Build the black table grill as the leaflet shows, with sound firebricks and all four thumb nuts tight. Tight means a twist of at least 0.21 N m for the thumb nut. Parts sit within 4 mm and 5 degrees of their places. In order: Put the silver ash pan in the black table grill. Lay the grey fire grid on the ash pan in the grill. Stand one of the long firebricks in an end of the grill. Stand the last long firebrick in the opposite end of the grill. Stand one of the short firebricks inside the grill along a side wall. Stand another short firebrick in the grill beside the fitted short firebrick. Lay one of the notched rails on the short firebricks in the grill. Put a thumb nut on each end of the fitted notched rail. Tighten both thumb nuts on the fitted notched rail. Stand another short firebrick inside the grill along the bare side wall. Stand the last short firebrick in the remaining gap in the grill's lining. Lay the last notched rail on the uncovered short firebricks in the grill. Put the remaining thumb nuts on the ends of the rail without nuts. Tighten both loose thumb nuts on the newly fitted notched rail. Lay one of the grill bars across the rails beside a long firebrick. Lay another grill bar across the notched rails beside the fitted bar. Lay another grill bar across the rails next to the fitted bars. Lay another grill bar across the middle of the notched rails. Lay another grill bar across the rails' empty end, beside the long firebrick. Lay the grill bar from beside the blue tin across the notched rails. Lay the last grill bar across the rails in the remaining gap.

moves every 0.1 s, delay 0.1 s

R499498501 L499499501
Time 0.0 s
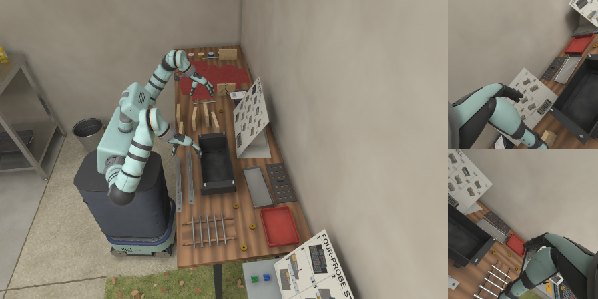C546 R466695431500600500600500498081t513490603i518589604m503590605e411706395 L475698534500600500400500503081t513510603i518411604m503410605e428690596

Rt500499500i500502500
Rt500493497i500508496m500505498
Rt499487493i500515491m500512493
Rt500482488i500518488m500514491 L498498501
Rt499485488i500516488m500514489
Ri500512490m500512491
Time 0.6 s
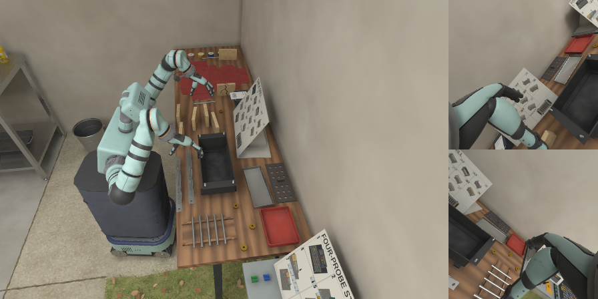C546 R466695431500600500600500498081t512478597i518599599m503599600e411706395 L475698534500600500400500503081t513510603i518411604m503410605e428690596

Ri500508492
Rt501498498i500502497m500504497
Ri500500499
L499504508
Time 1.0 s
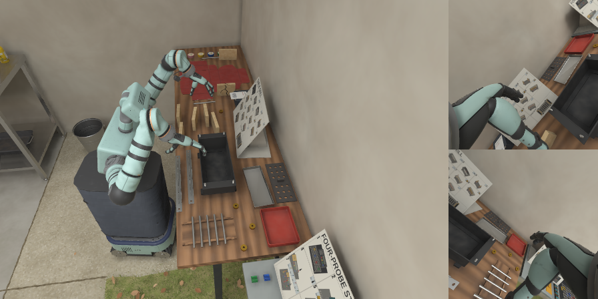C546 R466695431500600500600500498081t512469589i518611589m503611591e411706395 L475698534500600500400500503081t513510603i518411604m503410605e428689596

L500513519
L500521532
L501527541
R498498502 L501530545
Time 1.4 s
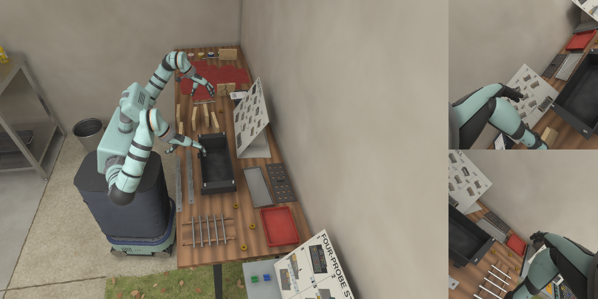C546 R466695431500600500600500498081t513469589i518610590m503611591e411706395 L475704541500600500400500503081t513510603i518411604m503410605e427694604

L501531545
L501531544
L501531544
L501531544
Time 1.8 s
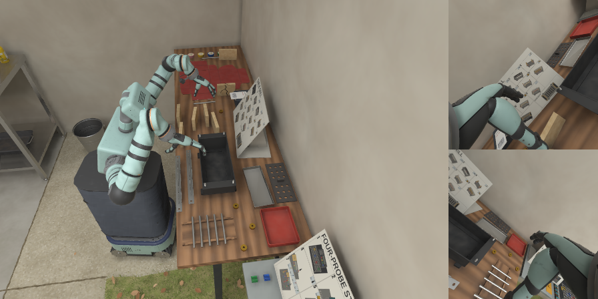C546 R466695431500600500600500498081t513469589i518610590m503611591e411706395 L476718561500600500400500503081t513510603i518411604m503410605e421706622

L502531545
L502531545
L501531544
L501529540
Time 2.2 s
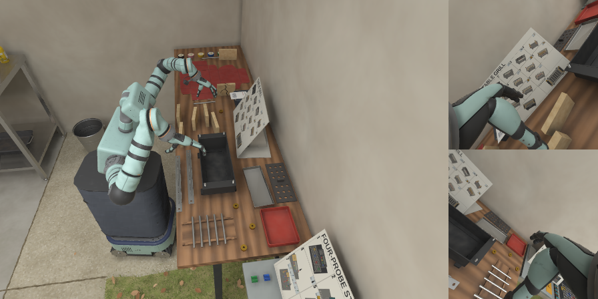C546 R466695431500600500600500498081t513469589i518610590m503611591e411706395 L477733581500600500400500503081t513510603i518411604m503410605e409718634

L501525536
L500516525
L499506510
L499500501
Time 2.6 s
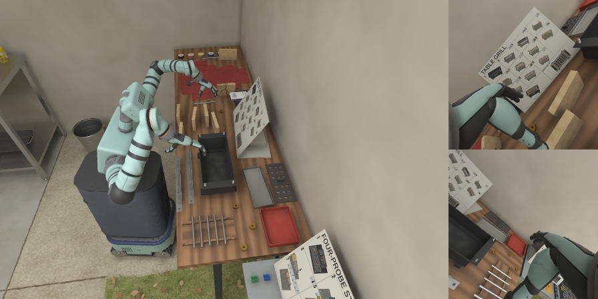C546 R466695431500600500600500498081t513469589i518610590m503611591e411706395 L478744596500600500400500503081t513510603i518411604m503410605e397723639

hold
hold
hold
hold
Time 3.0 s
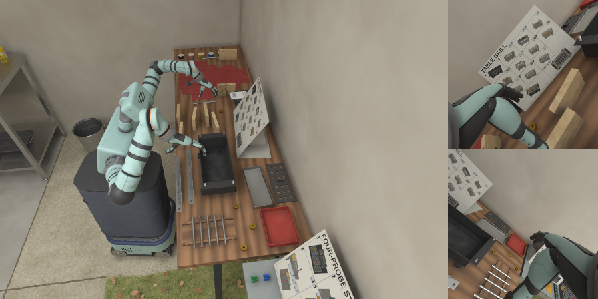C546 R466695431500600500600500498081t513469589i518610590m503611591e411706395 L478745597500600500400500503081t513510603i518411604m503410605e397723639

L498497499
hold
hold
L499498500
B500497504
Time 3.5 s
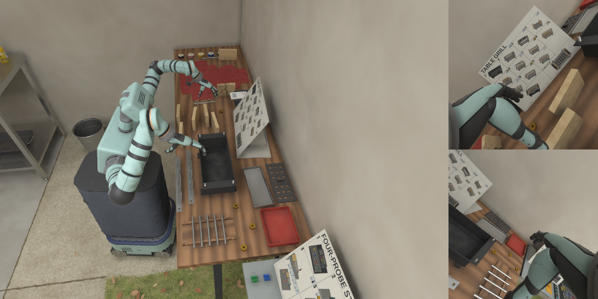C546 R466695431500600500600500498081t513469589i518610590m503611591e411706395 L478744596500600500400500503081t513510603i518411604m503410605e397723639

B500489515
B501478529
B502468542
B503459553
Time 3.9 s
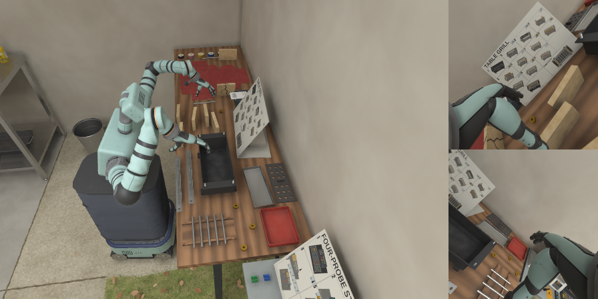C546 R471695433500600500600500504081t513469589i518610590m503611591e416707393 L472745599500600500400500496081t513510603i518411604m503410605e391723636

B504453562
B505449568
B505446571
B504447571
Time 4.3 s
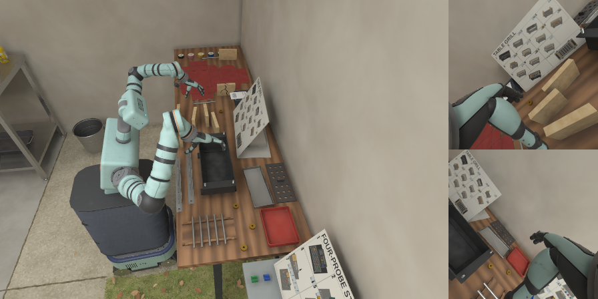C546 R486695435500600500597500523081t513469589i518610590m503611591e439707386 L455744598500600500403500477081t513510603i518411604m503410605e370723621

B504450567
B504454560
B503461551
B502471539
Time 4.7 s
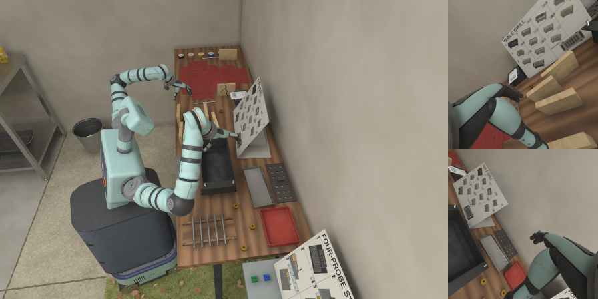C546 R501695441500600500591500542081t513469589i518610590m503611591e465706384 L439744594500600500409500458081t513510603i518411604m503410605e349723600

B501481525
B500491511
hold
hold
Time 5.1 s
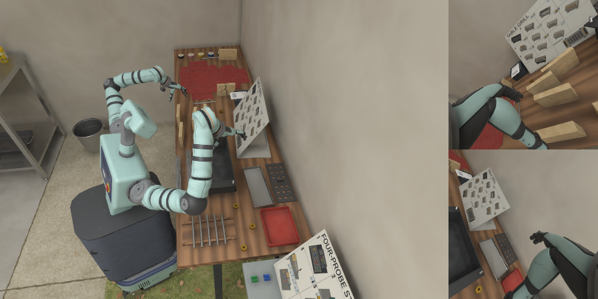C546 R506695444500600500588500548081t513469589i518610590m503611591e475706385 L433744593500600500412500452081t513510603i518411604m503410605e342723590

hold
hold
hold
hold
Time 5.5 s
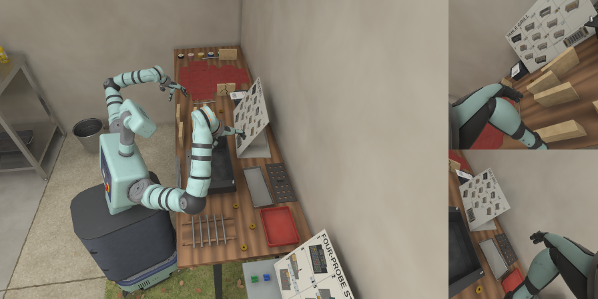C546 R505695444500600500588500547081t513469589i518610590m503611591e475706385 L433744593500600500412500453081t513510603i518411604m503410605e342723590

hold
hold
R506509503500501500500t500505504i500495504m500495504e502504499
R513522506500502500500e504510496
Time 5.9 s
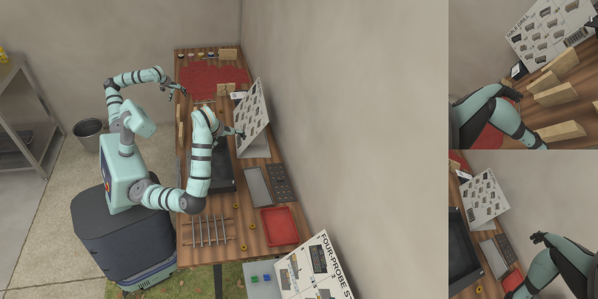C546 R506696444500600500588500547081t513469589i518610590m503611591e475706385 L433744593500600500412500453081t513510603i518411604m503410605e342723590

R518533509500503500500t500504504i500495504m500495504
R521541510501504499500i500497503m500497503
R522544510501504499500t500501502
R521544510500504500500t500502501m500499501
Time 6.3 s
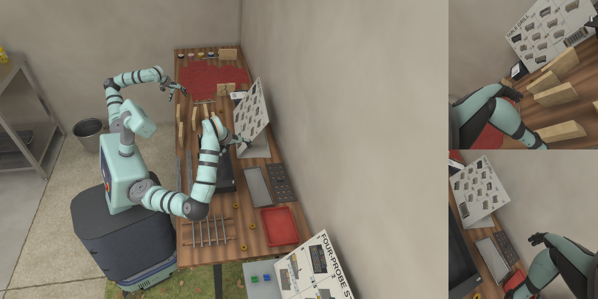C546 R515712449500600500591500543081t513473593i518605594m503605596e477713382 L433744593500600500412500453081t513510603i518411604m503410605e342723590

R520545511500505499500t500504502i500495503m500497501
R520546511501505499500t500501500i500499500m500499500
R520546510501505499500
R520545510501505499500
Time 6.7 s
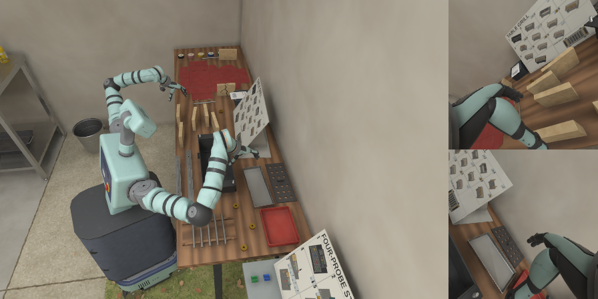C546 R524733454501600500593499536081t513476595i518602596m503603597e480720381 L433744593500600500412500453081t513510603i518411604m503410605e342723590

R520545510501505499500t500499500m500501500
R520545510500505500500
R520545510500505500500
R520545511501505499500
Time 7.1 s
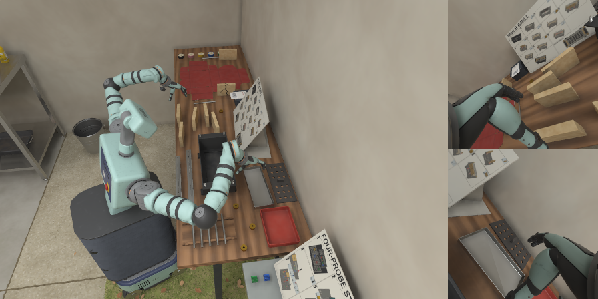C546 R533753459501600500596499529081t513475595i518603595m503604596e484727383 L433744593500600500412500453081t513510603i518411604m503410605e342723590

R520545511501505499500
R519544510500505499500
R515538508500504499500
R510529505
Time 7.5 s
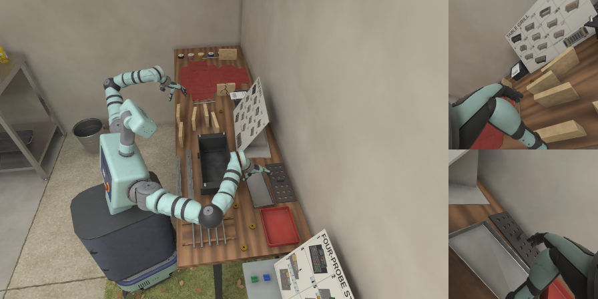C546 R542774463502600500598499522081t513475595i518603595m503604596e489736388 L433744593500600500412500453081t513510603i518411604m503410605e342723590

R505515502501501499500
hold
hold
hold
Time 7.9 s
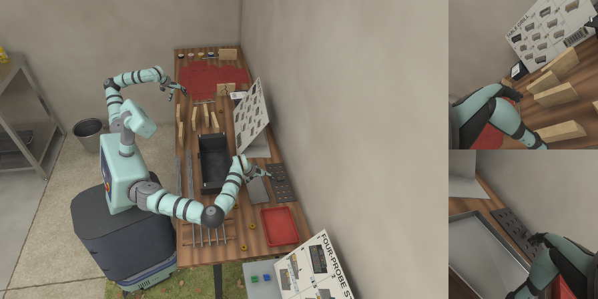C546 R544780464502600501598498520081t513475595i518603595m503604596e491740390 L433744593500600500412500453081t513510603i518411604m503410605e342723590

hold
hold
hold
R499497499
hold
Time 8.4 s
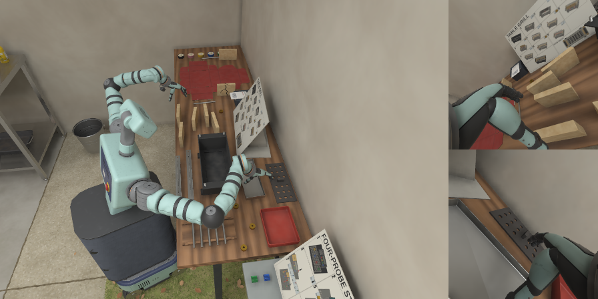C546 R545780464502600501598498520081t513475595i518603595m503604596e491740390 L433744593500600500412500453081t513510603i518411604m503410605e342723590

hold
hold
R494495507499501501500
R489492515
R484490523500501502500
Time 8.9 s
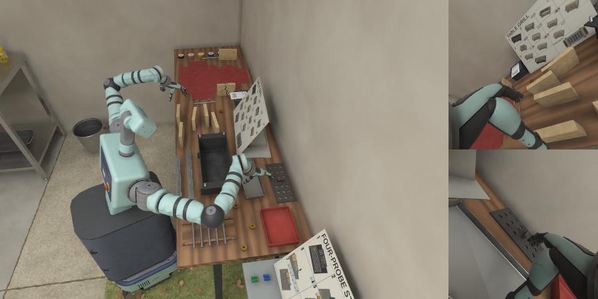C546 R544779466502600500598498520081t513475595i518603595m503604596e491739391 L433744593500600500412500453081t513510603i518411604m503410605e342723590

R481490528500500502500
R485499522499500502500
R491509513500501502500
R496507505500500502500
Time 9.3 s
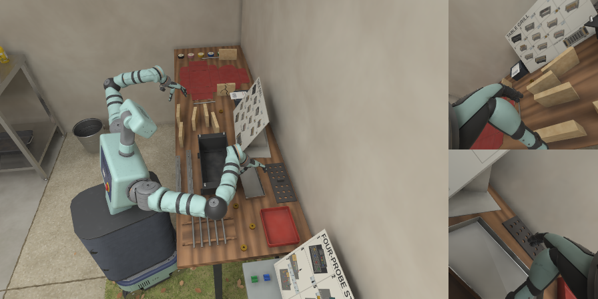C546 R537777476499600499598501519081t513475595i518603595m503604596e494738399 L433744593500600500412500453081t513510603i518411604m503410605e342723590

R498502500
hold
R499498499
R499499499
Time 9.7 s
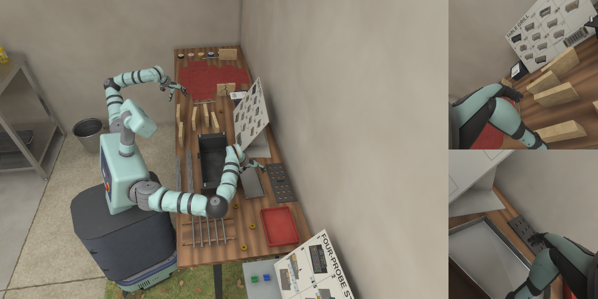C546 R536779478497600499598503519081t513475595i518603595m503604596e494739401 L433744593500600500412500453081t513510603i518411604m503410605e342723590

R499507499
R499515498t500503502i500498502m500497502
R499519498i500499501m500498501
R498518498t500502501i500499501m500498501
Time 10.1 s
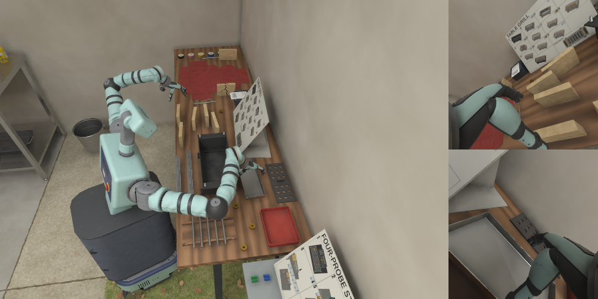C546 R536784477497600499598503519081t513476595i518603596m503603597e495741400 L433744593500600500412500453081t513510603i518411604m503410605e342723590

R498510498t500504502i500497502m500498501
R499502499t500509504i500493503m500496501
Rt500501500i500498501m500499500
Rt500499500i500498502m500498502
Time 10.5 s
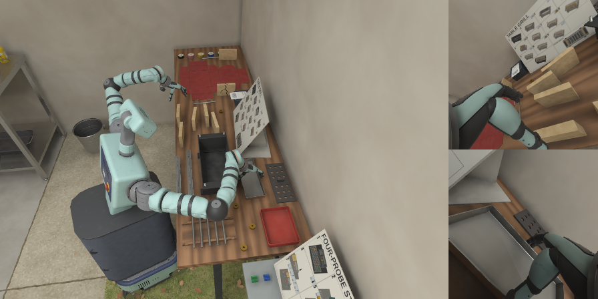C546 R536788477497600499598503519081t513482598i518598598m503600598e495743400 L433744593500600500412500453081t513510603i518411604m503410605e342723590

Rt500495498i500499502m500497503
Ri500497502
Ri500493504m500495503
Rt500499499i500493504m500495503
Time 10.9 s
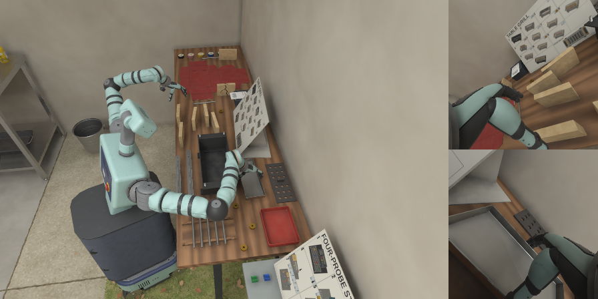C546 R536788477497600499598503519081t513478597i517596600m503597601e495743400 L433744593500600500412500453081t513510603i518411604m503410605e342723590

Rm500495503
Ri500499500m500495503
Ri500501499m500495502
Rm500495501
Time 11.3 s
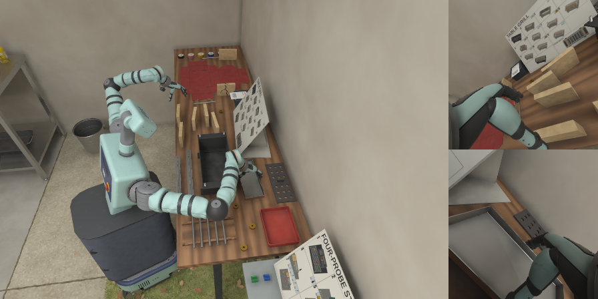C546 R536788477497600499598503519081t513477596i517593603m503591605e495743400 L433744593500600500412500453081t513510603i518411604m503410605e342723590

Rm500495500
Rm500495500
R499499499t500504502i500494503m500499501
Rt500506503i500492503m500499501
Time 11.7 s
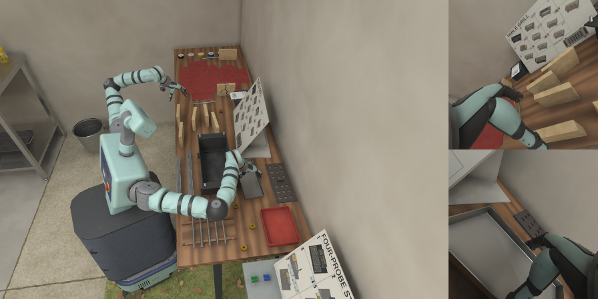C546 R536788477497600499598503519081t513477596i517592603m503587605e495743400 L433744593500600500412500453081t513510603i518411604m503410605e342723590

Rt500507503m500498500
Rt500505502i500495502m500497500
Ri500494502m500496500
Rt499505502i500493502
R500499499t499506503i500492503m500495501
R500496499
R500492499t499508503i500491503
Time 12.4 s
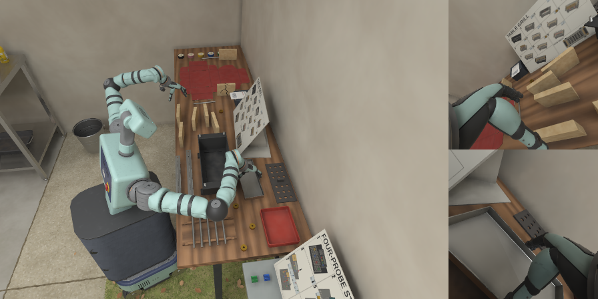C546 R535788477497600499598503519081t513480598i518590604m503587605e495743400 L433744593500600500412500453081t513510603i518411604m503410605e342723590

R499481499
R498469499500501499500t499510503i500490503m500494500
R497455500
R496446501500501499500t499511503i499488503m501492500
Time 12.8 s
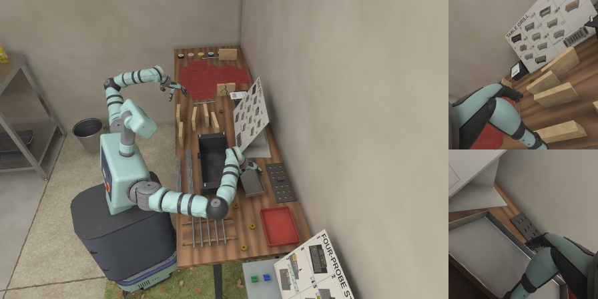C546 R536781477498600499598503519081t513481599i518590604m503588606e494740400 L433744593500600500412500453081t513510603i518411604m503410605e342723590

R493444501
R488446503499501499500t499512504i499486504m501491501
R477451506499501498500
R466459509
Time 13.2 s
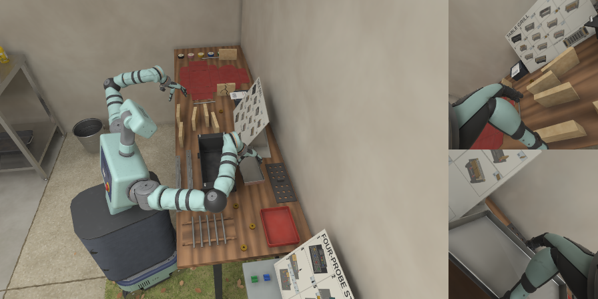C546 R533758478499600499599501517081t513482599i518590604m504588605e493729402 L433744593500600500412500453081t513510603i518411604m503410605e342723590

R456470511499500499500
R450484513499501499500t500514503i500487501m500492499
R448496513499501499500t500513502i500491499
R452504512t500497500i500508497m499498499
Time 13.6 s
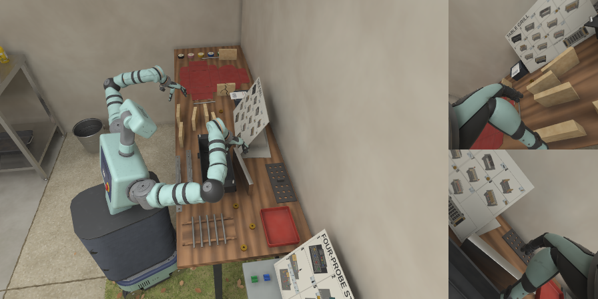C546 R515745483502600498599498516071t513494603i517575608m504579606e490718406 L433744593500600500412500453081t513510603i518411604m503410605e342723590

R472504507500500500500t500495501i500508498m499495500
Rt500499500i500504498m500495500
Rt500506500m500495500
Rt500505500i500496500m500495500
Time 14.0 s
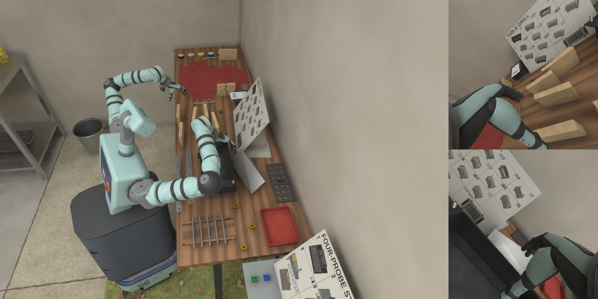C546 R502746486503600498599497516069t512494604i517578606m503573605e489713410 L433745593500600500412500453081t513510603i518411604m503410605e342723590

R499498499500500500500t500504499i500494500m500495500
Rt500505500i500494500m500495500
Rm500495500
Rt500506500i500495500m500495500
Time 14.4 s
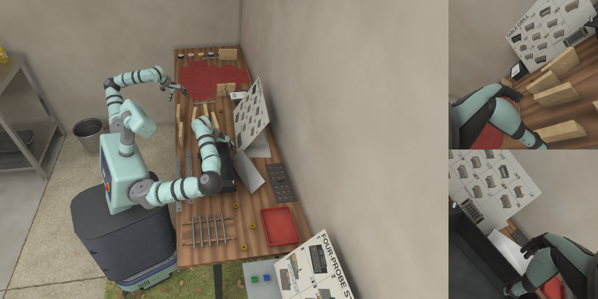C546 R502746486503600497599498516055t513501604i517571605m503567605e489713410 L433744593500600500412500453081t513510603i518411604m503410605e342723590

Rt500505500i500495500m500495500
Rt500505500i500495500m500495500
Rt500505500i500495500m500495500
Rt500505500i500495500m500495500
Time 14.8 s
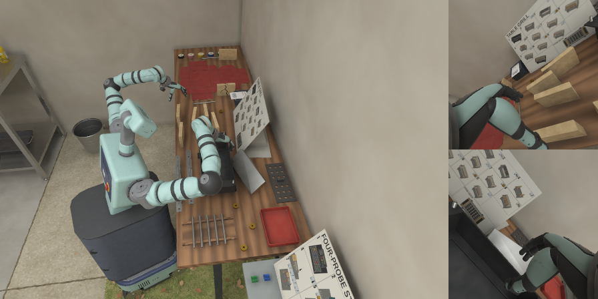C546 R502746486503600497599498516044t513507604i517565605m504562605e489713410 L433744593500600500412500453081t513510603i518411604m503410605e342723590

Rt500505500m500495500
Rt500505500i500496500m500495500
Rt500505500i500496500m500495500
Rt500505500i500496500m500495500
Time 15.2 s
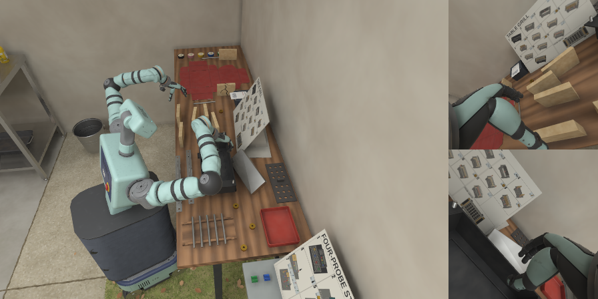C546 R502746486503600497599498516033t513513604i517560605m504556605e489713410 L433744593500600500412500453081t513510603i518411604m503410605e342723590

Rt500505500i501496500m500495500
Rt500505500i501496500m500495500
Rt500505500i500496500m500495500
Rt500505500i500496500m500495500
